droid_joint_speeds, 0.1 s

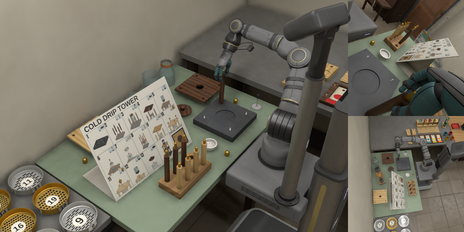R joints -98 -56 -97 80 -18 90 -91, 424 -157 172, 0 0 -100, 6 100 0, 26, tips 13 20 104, 20 58 106, 5 59 105. Torso joints 436. Base. Camera -386 1197 1237, 48 -61 -63, -79 -62 -1

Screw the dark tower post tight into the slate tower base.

[0.08, 0.03, 0.02, 0.07, 0.02, -0.06, 0.05, 0.83, 0.000, 0.000, 0.000, 0.000, 0.000, 0.000, 0.000, 0.000, 0.000, 0.000, 0.000, 0.000, 0.00]
